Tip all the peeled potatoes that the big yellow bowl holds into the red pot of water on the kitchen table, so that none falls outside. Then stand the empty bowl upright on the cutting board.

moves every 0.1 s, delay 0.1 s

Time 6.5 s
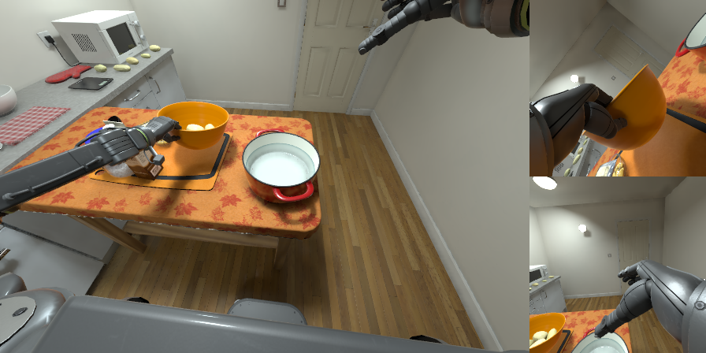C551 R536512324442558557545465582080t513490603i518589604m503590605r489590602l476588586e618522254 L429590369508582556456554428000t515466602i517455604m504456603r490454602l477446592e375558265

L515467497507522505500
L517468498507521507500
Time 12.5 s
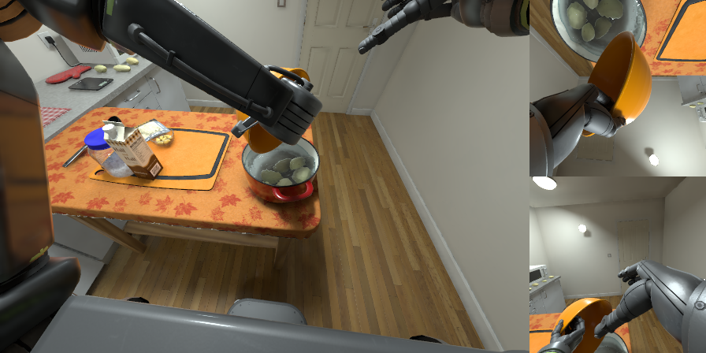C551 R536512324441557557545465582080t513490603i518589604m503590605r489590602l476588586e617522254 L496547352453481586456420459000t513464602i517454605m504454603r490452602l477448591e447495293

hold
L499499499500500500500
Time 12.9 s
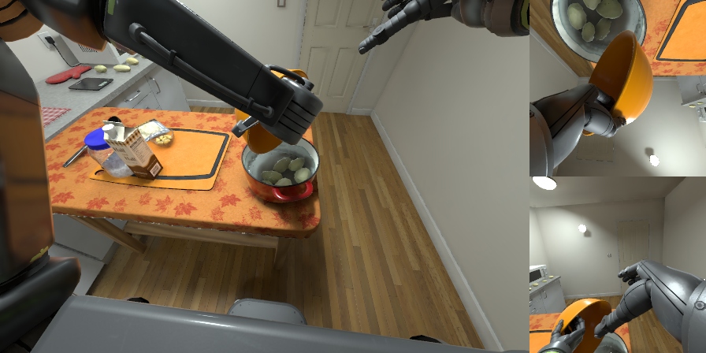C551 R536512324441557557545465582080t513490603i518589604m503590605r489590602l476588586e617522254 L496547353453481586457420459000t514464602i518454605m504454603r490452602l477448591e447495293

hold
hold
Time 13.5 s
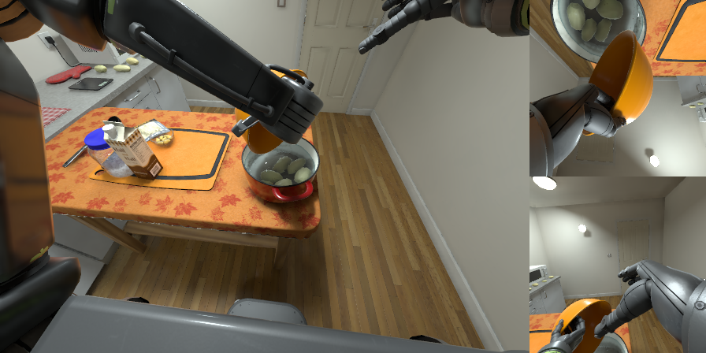C551 R536512324441557557545465582080t513490603i518589604m503590605r489590602l476588586e617522254 L496547353453481586457420459000t514464602i518454605m504454603r490452602l477448591e446496293

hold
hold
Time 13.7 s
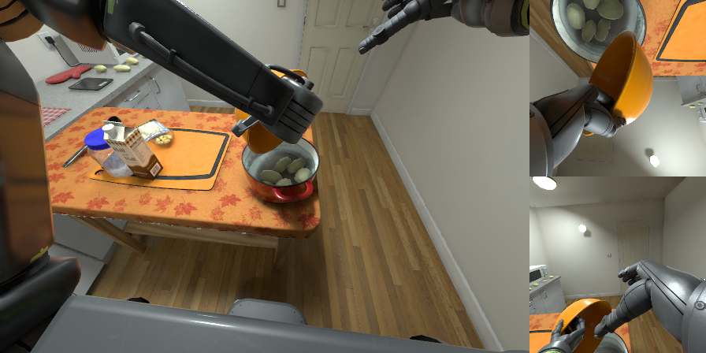C551 R536512324441557557545465582080t513490603i518589604m503590605r489590602l476588586e617522254 L496547353453481586457420459000t514464602i518454605m504454603r490452602l477448591e446496293

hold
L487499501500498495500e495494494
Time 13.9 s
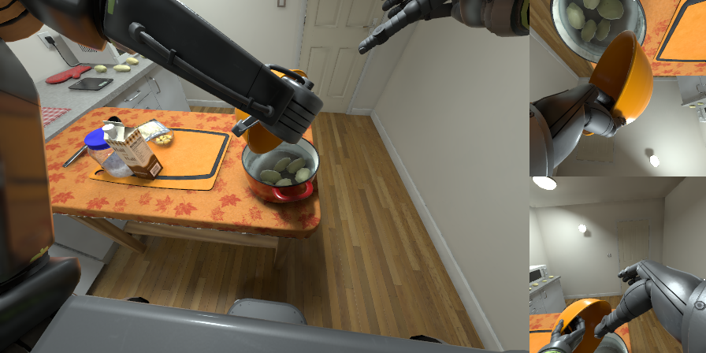C551 R536512324441557557545465582080t513490603i518589604m503590605r489590602l476588586e617522254 L496547353453481586457420459000t514464602i518454605m504454603r490452602l477448591e446496293

L474500505501495489500e485492490
L456503510501492481500e469494490
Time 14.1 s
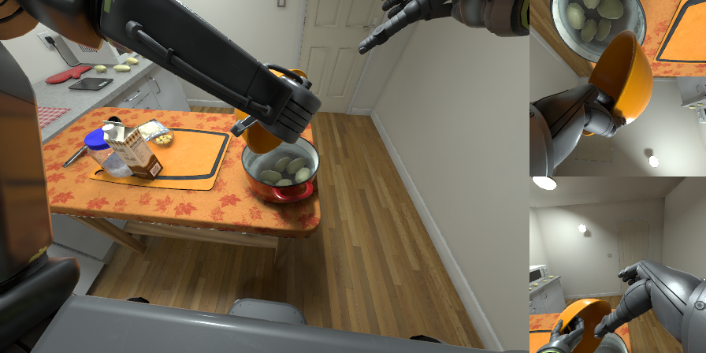C551 R536512324441557557545465582080t513490603i518589604m503590605r489590602l476588586e617522254 L492547353451484585454422458000t514464602i518454605m504454603r490452602l477448591e445494291

L444507513501491476500t505465474i499518491m500512493r500503499e452503496
L434513516501489471500e438513500
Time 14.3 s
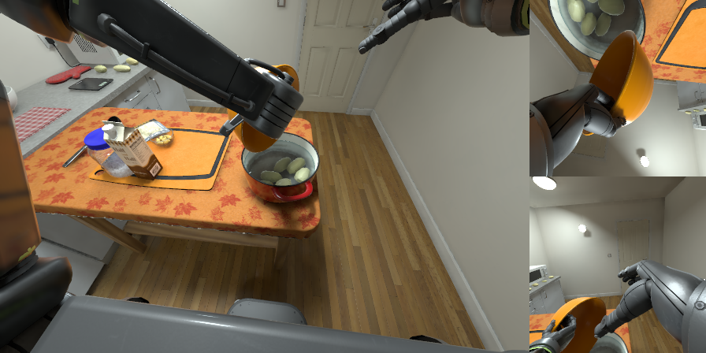C551 R536512324441557557545465582080t513490603i518589604m503590605r489590602l476588586e617522255 L484548356445490583446428455000t514464602i517454605m505454603r490451602l477448591e437494290

L429519516501488469500e429523500
L429525514501488467500m497513492r500505498e428531498
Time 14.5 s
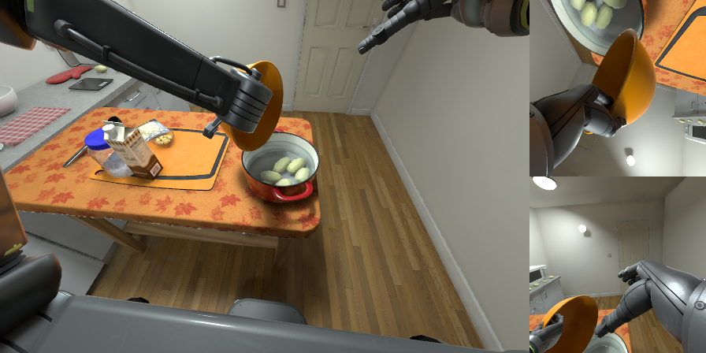C551 R536512324441557557545465582080t513490603i518589604m503590605r489590602l476588586e617522255 L472552359438501579437439452000t513464602i517455604m507454603r490450603l477447591e426497290

L433528511501488467500e425543497
L439531508501488467500e425558497
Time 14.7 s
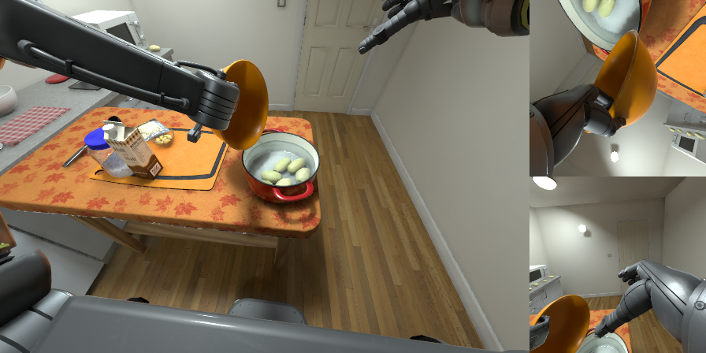C551 R536512324441557557545465582080t513490603i518589604m503590605r489590602l476588586e618522254 L460557361434513574430452447000t513464602i517455604m505454603r489450603l477447591e413503289

L445532507501487467500e429569494
L450533508501487467500m500512493e439570489
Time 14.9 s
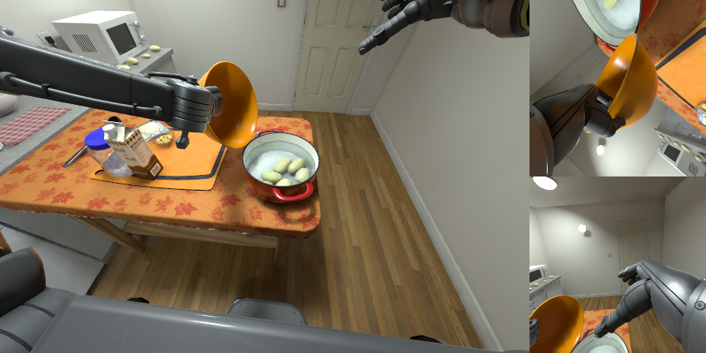C551 R536512324441557557545465582080t513490603i518589604m503590605r489590602l476588586e618522254 L449564363433530568426470440000t513463602i517455604m504454603r489450603l477447591e401514289

L454533509501487467500e451564484
L459532509501487468500e462556482
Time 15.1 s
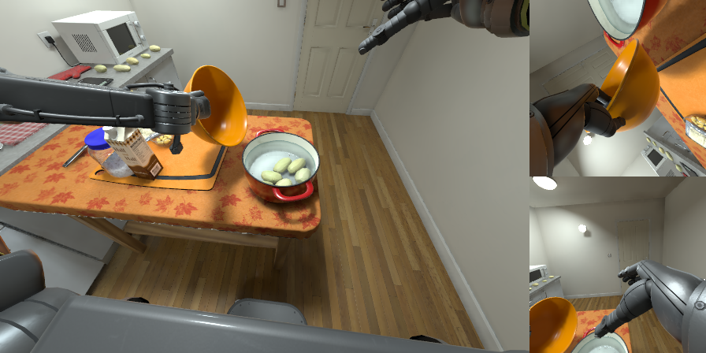C551 R536512324441557557545465582080t513490603i518589604m503590605r489590602l476588586e618522254 L443569364434540564426481436000t513463602i517455604m507454603r489450603l477446591e392526286

L463532510502487468500m497514491l500502500e470548481
L466532511502487467500e478538482
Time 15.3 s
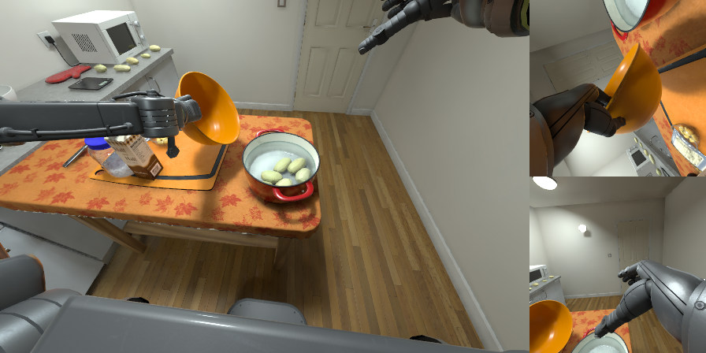C551 R536512324441557557545465582080t513490603i518589604m503590605r489590602l476588586e618522254 L435577366440555558430498429000t513463602i517454605m506454603r489451603l477446591e386534283

L468533513502487467500
L473534513502488467500t506466475m499513492l500503500
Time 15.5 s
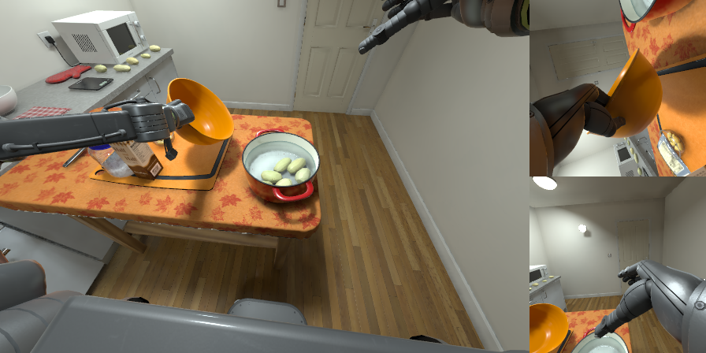C551 R536512324441557557545465582080t513490603i518589604m503590605r489590602l476588586e618522254 L431582368445563554435508425000t513463602i517454605m505454603r489451602l477446591e383540280

L478534512502488467500
L483535510502488467500
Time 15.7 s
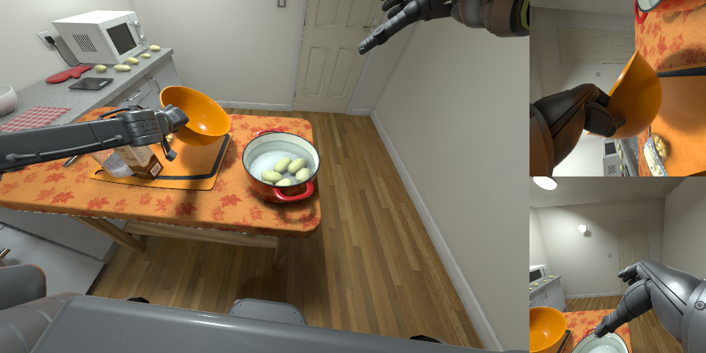C551 R536512324441557557545465582080t513490603i518589604m503590605r489590602l476588586e618522254 L427588370454573551443520420000t513463602i517454605m503454603r489451602l477446592e381544278

L489535509502488467500i500519490m501511493l501503499
L494538507501488468500
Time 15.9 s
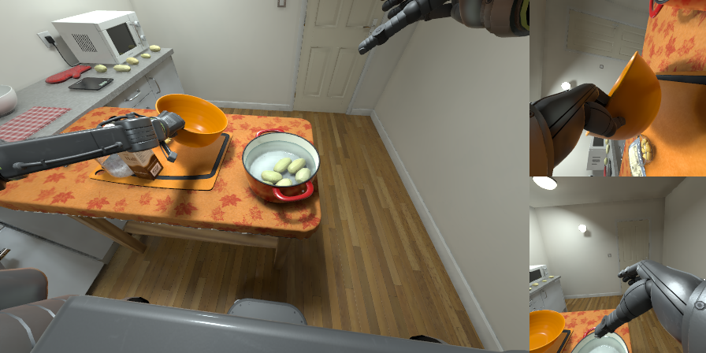C551 R536512324441557557545465582080t513490603i518589604m503590605r489590602l476588586e618522254 L424596373469582548458533416000t513463602i516454605m502454603r489452602l477447591e380547277

L499539506501489470500
L500539504501493478500m503509495r501503499l500501500
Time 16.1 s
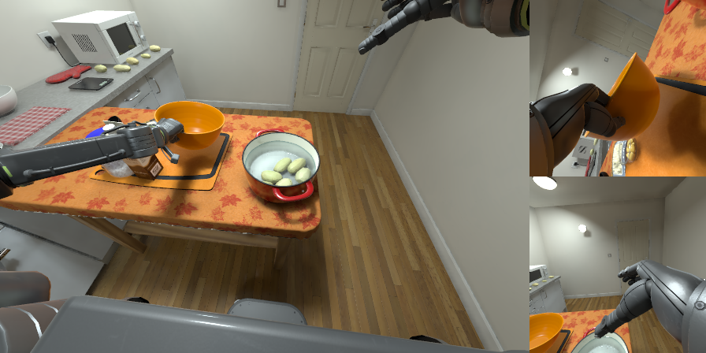C551 R536512324442557557545465582080t513490603i518589604m503590605r489590602l476588586e618522254 L424604374480587546470539413000t513463602i516454605m501454602r489453602l477448591e380550277

L500537502
L500528500e504509507
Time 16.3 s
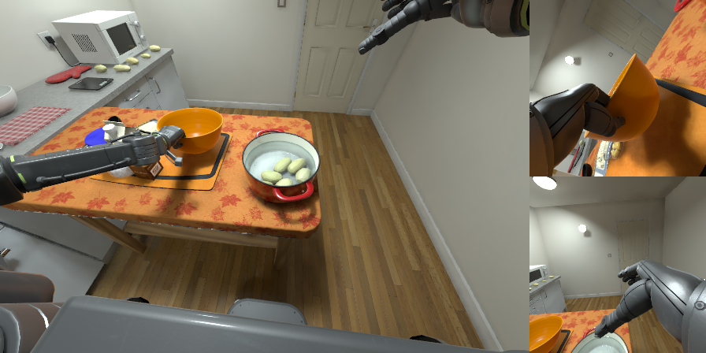C551 R536512324442557557545465582080t513490603i518589604m503590605r489590602l476588586e618522254 L424610374485588546474541413000t514462602i517453605m504453603r490452602l477447591e380553278

L500519499i499520490m501512493l499502500
hold
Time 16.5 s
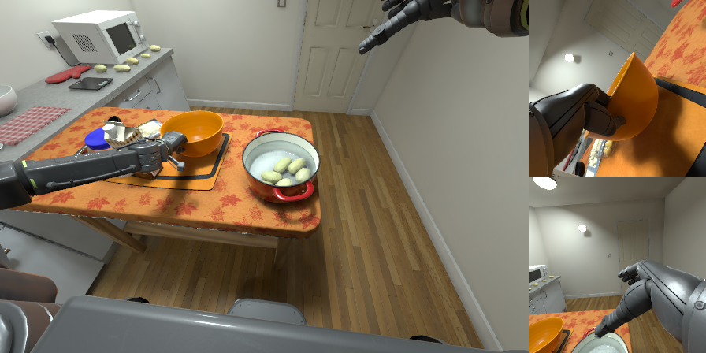C551 R536512324442557557545465582080t513490603i518589604m503590605r489590602l476588586e618522254 L424613374485587546473541413000t514462602i518453605m503454603r490453602l477449591e381554279

L501504499
Lt505468476l501502500
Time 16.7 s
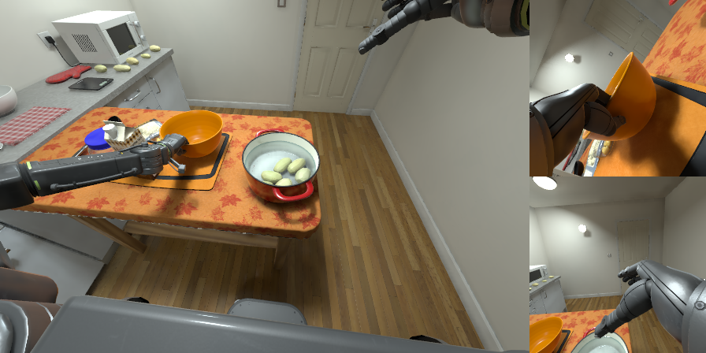C551 R536512324441557557545464582080t513490603i518589604m503590605r489590602l476588586e618522255 L424614374485587546474542413000t515462602i519453605m502454603r490453602l476449591e381554279

hold
L500499499
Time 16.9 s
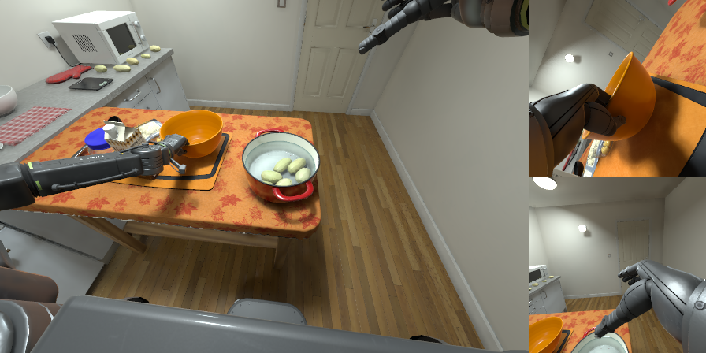C551 R536512324441557557545465582080t513490603i518589604m503590605r489590602l476588586e618522255 L424614374485587546473542413000t515462602i519453605m502454603r490453602l477450591e381555280

hold
L500499499t501482490i498511496m501506497r500501500
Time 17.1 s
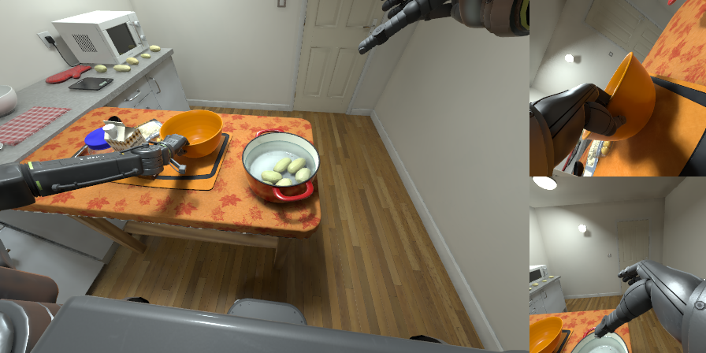C551 R536512324441557557545465582080t513490603i518589604m503590605r489590602l476588586e618522255 L424614374485587546473542413000t515462602i519453605m502454603r490453602l477450591e381555279

Lt499500500i500501500m500501500r500499500l500499500
Lt500501500i500499500m500499500
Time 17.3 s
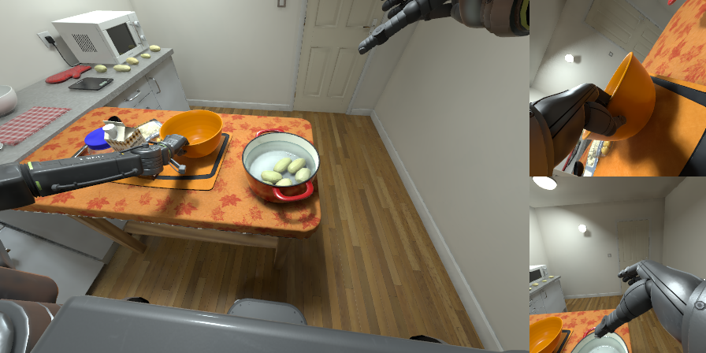C551 R536512324441557557545465582080t513490603i518589604m503590605r489590602l476588586e618522255 L424614374485587546473542413000t515463602i519452606m502454603r490453602l478450591e381555279

Lt500501500i501498500m500498500r500498500l500498500
Lt500500499i500498499m500498499r500497500l500497500
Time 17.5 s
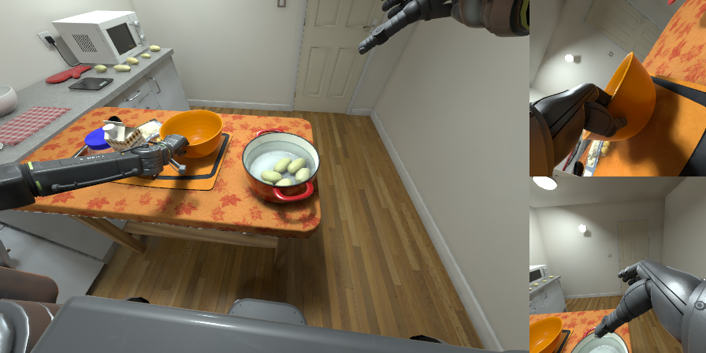C551 R536512324441557557545465582080t513490603i518589604m503590605r489590602l476588586e618522255 L424614374485587546473542413001t515465603i519451606m502453603r490452602l478449591e381555279

Lt500501500i500497500m500497500r500497500l500496500
Lt499508501i499495500m500494501r500495500l499496500
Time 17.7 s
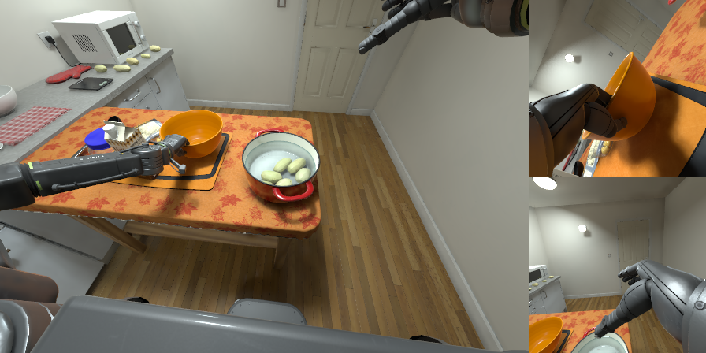C551 R536512324441557557545465582080t513490603i518589604m503590605r489590602l476588586e618522255 L424614374485587546473542413004t515466602i519449605m502451603r490450602l478446591e381555279

Lt498510502i499496500m500495502
Lt498509502m501497502r500497500
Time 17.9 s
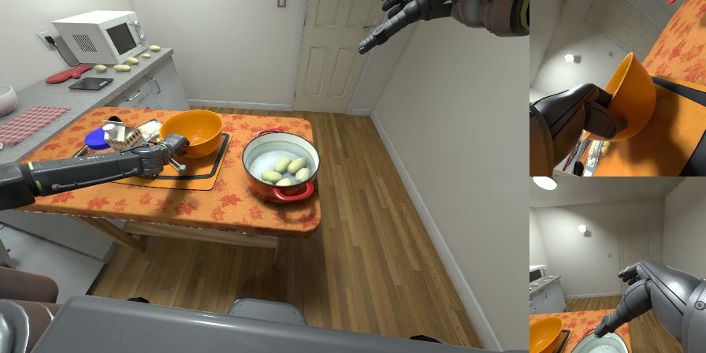C551 R536512324441557557545465582080t513490603i518589604m503590605r489590602l476588586e618522255 L424614374485587546473542413012t515471603i519446605m502447604r490447602l477445591e381555279

Lt498504501l500499500
L500494498t499506500i499495500m501494501r500494500l500494500
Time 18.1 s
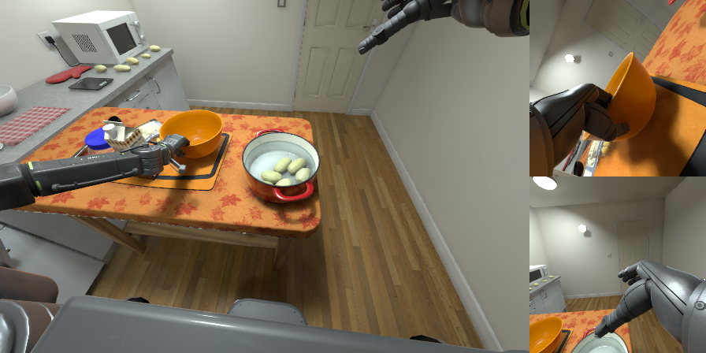C551 R536512324441557557545465582080t513490603i518589604m503590605r489590602l476588586e618522255 L424614374485587546473542413017t513475604i518446605m503446605r490446602l477444591e381555279

L500485496t499511500i499489500m500489500r500489500l500489500
L500472492t500516500i500485500m500484500r500488501l500485500
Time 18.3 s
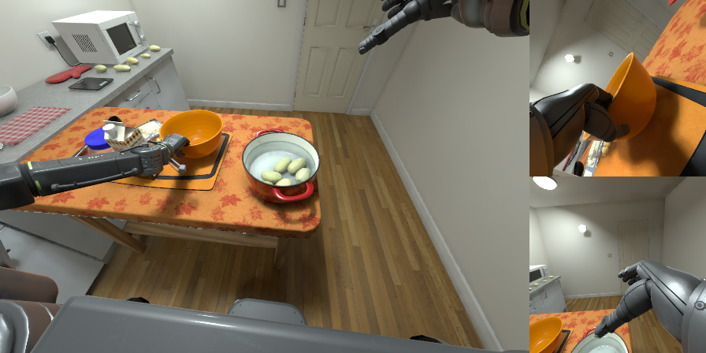C551 R536512324441557557545465582080t513490603i518589604m503590605r489590602l476588586e618522254 L424612374485587546473542413026t513479604i518441605m503441605r490441602l477439592e381554279

L500459488t500518500i500483500m500482500r500486501l500483499
L500449482t500519500i500482500m500482500r500483500l500484497
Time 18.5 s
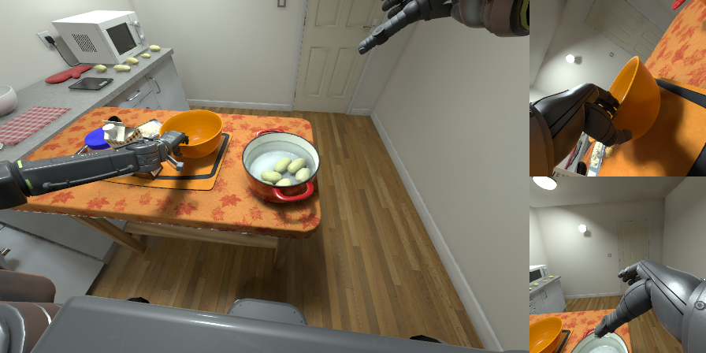C551 R536512324441557557545465582080t513490603i518589604m503590605r489590602l476588586e618522254 L424606373485587546474542413047t513490605i518430605m503430605r490433603l477427592e379552276

L502443475t500518499i500483499m500482500r500480499l500486495
L505443466t500514499m500486500l500491495
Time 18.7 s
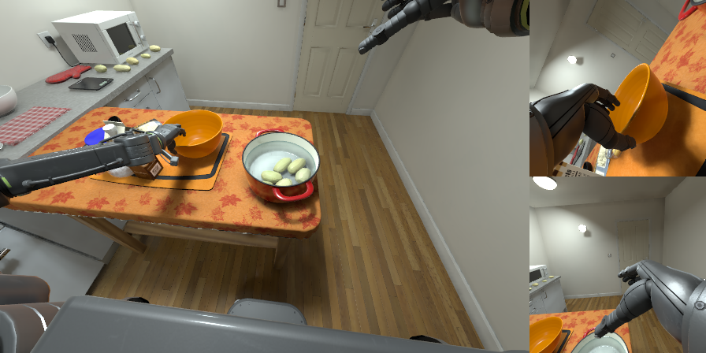C551 R536512324441557557545465582080t513490603i518589604m503590605r489590602l476588586e618522255 L424594368485587547474542413076t513505604i518416605m503416606r490417603l477416588e377550272

L509448457i500492499r500491499l500494497
L511457453t500504499r500495500
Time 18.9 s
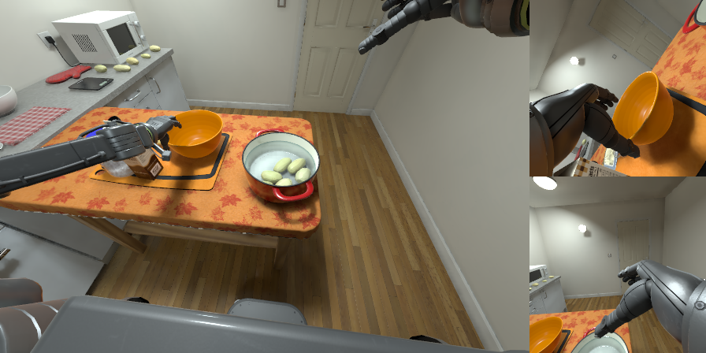C551 R536512324441557557545465582080t513490603i518589604m503590605r489590602l476588586e618522255 L426586361485587547474542413081t513510603i518412604m503411605r490412602l477414587e375550266

L512468455
L509480465
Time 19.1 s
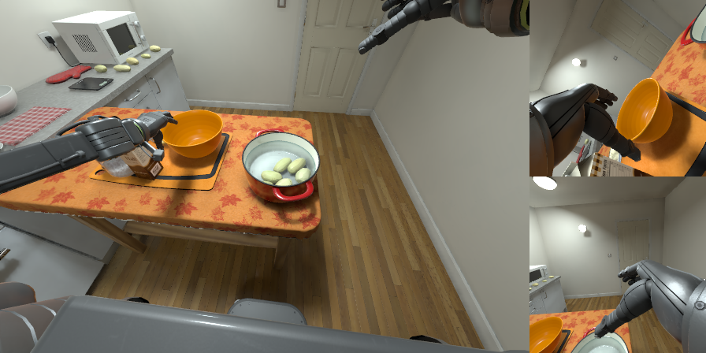C551 R536512324441557557545465582080t513490603i518589604m503590605r489590602l476588586e618522255 L427581355485587547473542413081t513510603i518411604m503411605r490410602l477412586e373550261

L506490479
hold
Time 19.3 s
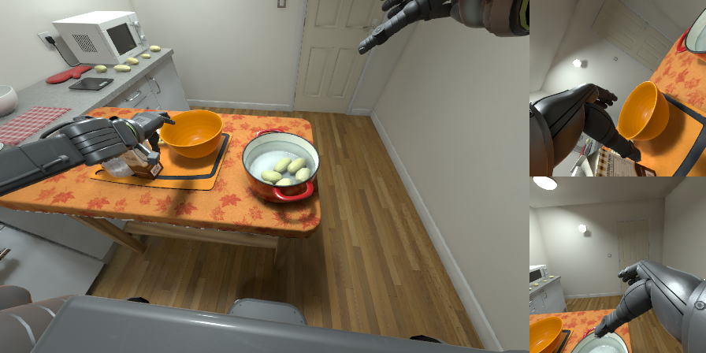C551 R536512324441557557545464582080t513490603i518589604m503590605r489590602l476588586e618522255 L428579351485587547473542413081t513511603i518411604m503411605r490410602l477412586e372551259

hold
hold
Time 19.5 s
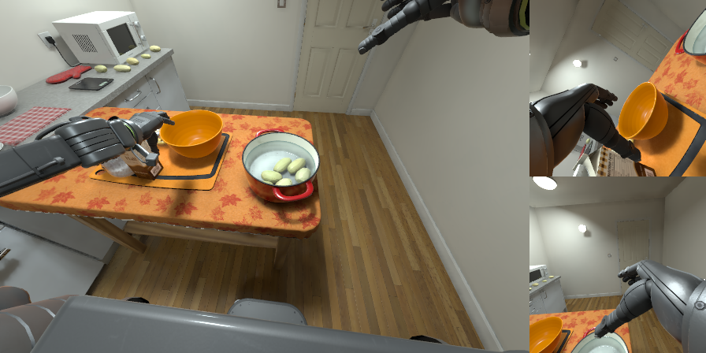C551 R536512325441557557545465582080t513490603i518589604m503590605r489590602l476588586e618522255 L428579350485587547473542413081t513511603i518411604m503411605r490410602l477412586e372551258

hold
hold
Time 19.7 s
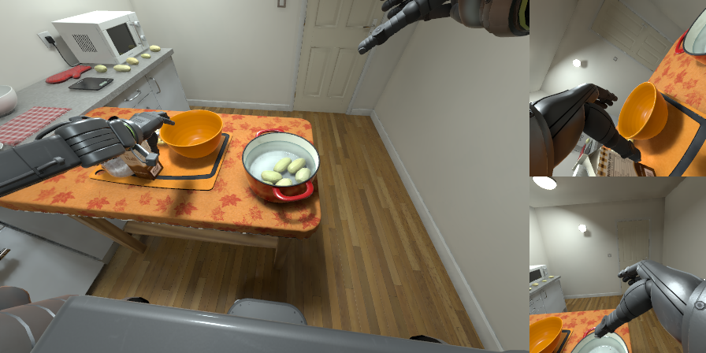C551 R536512324441557557545465582080t513490603i518589604m503590605r489590602l476588586e618522255 L428579350485587546473542413081t513511603i518411604m503411605r490410602l477412586e372551258

hold
hold
